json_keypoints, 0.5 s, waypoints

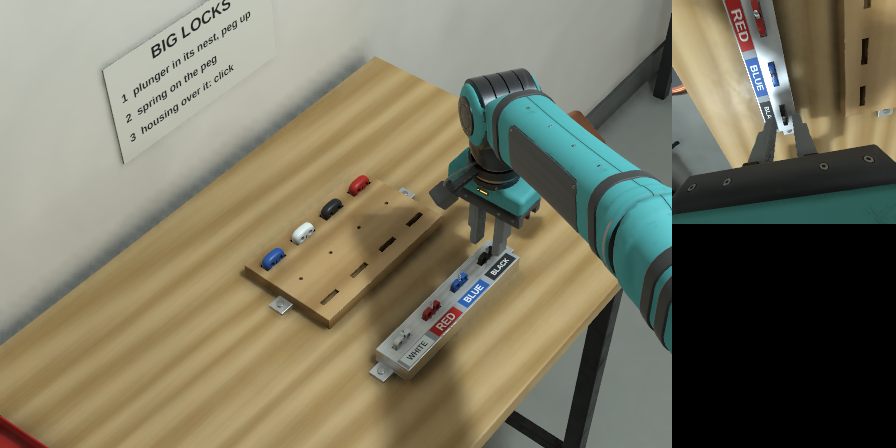R 614 -104 60, 0 0 -100, 92 40 0, 24. Camera -210 479 1141, 63 -28 -72, -43 -90 -3
{"arm": {"points": [614.4, -104.2, 180.3, 594.2, -112.9, 60.3, 634.4, -95.3, 60.3]}}

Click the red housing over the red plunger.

{"arm": {"points": [786.8, -28.0, 195.0, 766.6, -36.7, 75.0, 806.8, -19.0, 75.0]}}
